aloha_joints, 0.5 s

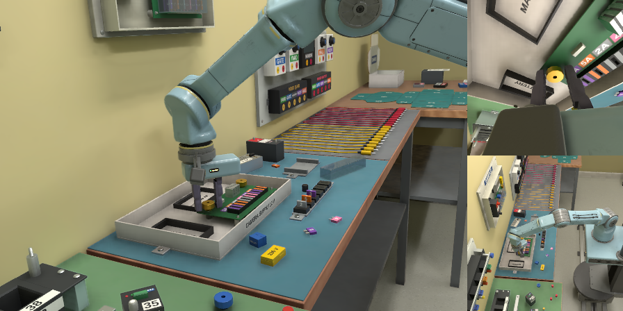R joints -34 63 -30 71 16 64 26, 665 209 33, 0 0 -100, -70 -71 0, 29. Torso joints 522. Base. Camera 230 855 342, 47 -84 -27, -88 -47 -6
[-0.600, 1.094, -0.531, 1.243, 0.283, 1.117, 0.446, 0.40, 0.522, 0.000, 0.000, 0.000]

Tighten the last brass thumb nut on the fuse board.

[-0.478, 1.016, -0.247, 1.307, 0.018, 0.995, -0.405, 0.40, 0.521, 0.000, 0.000, 0.000]
